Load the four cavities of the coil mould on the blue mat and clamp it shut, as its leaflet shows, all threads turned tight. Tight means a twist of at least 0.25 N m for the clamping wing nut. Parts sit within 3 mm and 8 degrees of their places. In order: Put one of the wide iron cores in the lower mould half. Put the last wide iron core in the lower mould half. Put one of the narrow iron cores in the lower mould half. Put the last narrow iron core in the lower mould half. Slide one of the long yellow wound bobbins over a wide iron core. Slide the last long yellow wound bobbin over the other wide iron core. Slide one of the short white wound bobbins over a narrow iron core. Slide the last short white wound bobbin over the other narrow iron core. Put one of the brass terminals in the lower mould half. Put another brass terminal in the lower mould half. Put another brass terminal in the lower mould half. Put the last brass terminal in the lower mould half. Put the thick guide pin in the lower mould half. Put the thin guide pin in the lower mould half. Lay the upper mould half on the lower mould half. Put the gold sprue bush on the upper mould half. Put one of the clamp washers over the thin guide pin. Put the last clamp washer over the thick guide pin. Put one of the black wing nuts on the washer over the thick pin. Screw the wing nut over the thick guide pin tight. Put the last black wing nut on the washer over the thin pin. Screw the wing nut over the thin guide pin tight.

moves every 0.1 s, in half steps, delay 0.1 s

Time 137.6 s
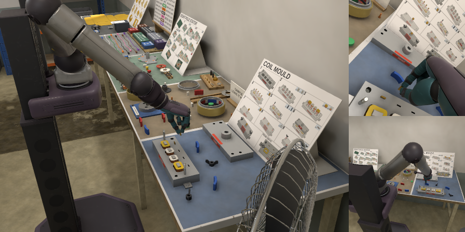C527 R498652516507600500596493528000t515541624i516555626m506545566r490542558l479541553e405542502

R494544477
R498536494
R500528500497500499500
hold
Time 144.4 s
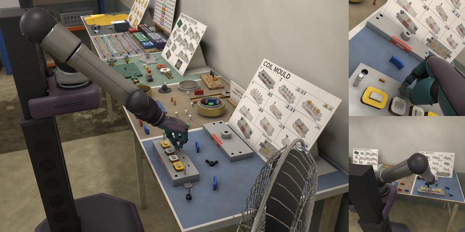C527 R497661512507600507597492523000t515542624i516556626m506545566r490542559l479541553e404551496

R503506490534500513500t501506498l500499500
R504506492527500510500
R501508497
R500508500
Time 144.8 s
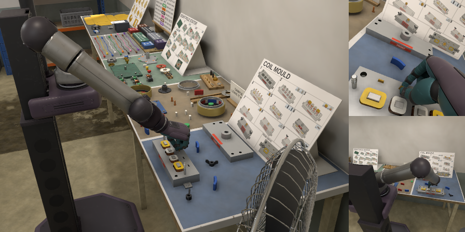C527 R498663511501597523597494522000t515542624i516555626m506545566r490542559l478541553e405556493

R498508501
R499498503
Rt500507498i501492498
Rm500500499r500500499
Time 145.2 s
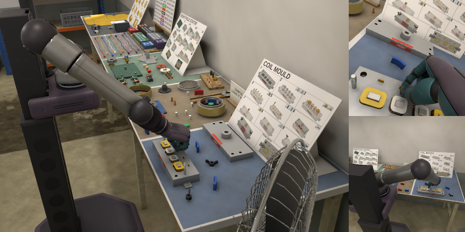C527 R498663511501597523597494522000t515543624i516556626m506545566r490542559l478540553e405557493

Rl500501499
R500500500t501507497
hold
hold
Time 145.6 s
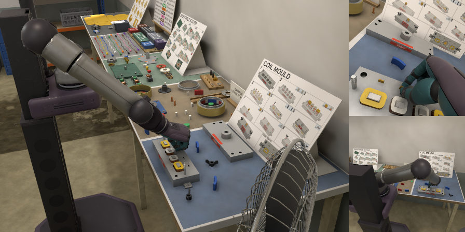C527 R498663511501597523597494522000t515542624i516555626m506545565r490542558l478541552e405557493

Rt500503499i500497499
Rt500500501i500501500
Rt500498500i500503500
Rt500495500i500504500
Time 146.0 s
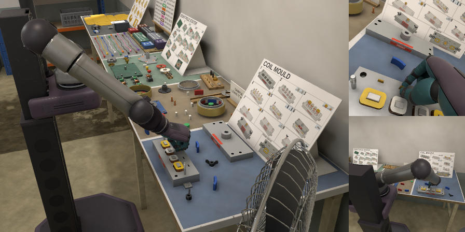C527 R498663511501597523597494522000t515542624i516557626m506545565r490542558l478541552e405557493

Rt499491500i499506499m500500502r500500502l500500502
Rt500490500i499504499m500499505
Rt500491500i500501499m500500504r500497504l501498503
Rt500493500m500501504r500497504l500499503
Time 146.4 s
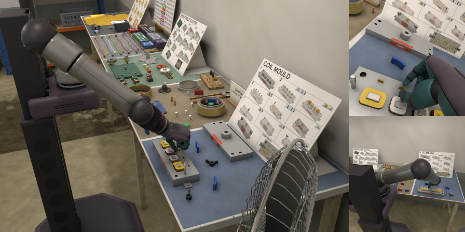C527 R498663511501597523597494522003t515535624i515561625m506544568r490542560l478541554e405557493

R499496503t500494501i500499500m500500502l500500503
R496490501m500500502r500500502l500500503
R497476503m500500502r500500502
R497460503m500500502
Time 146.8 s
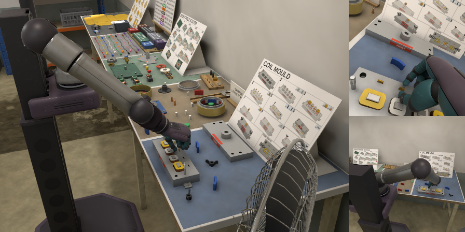C527 R498662511501597523597494522005t515532624i516561625m506545572r490539564l478540558e405556493

R501450516t500496501r500501501
R506446536t500501500m500499501r500501501l501499501
R513458568498502501500t500504500m500499501r500501501
R518472602496502501500
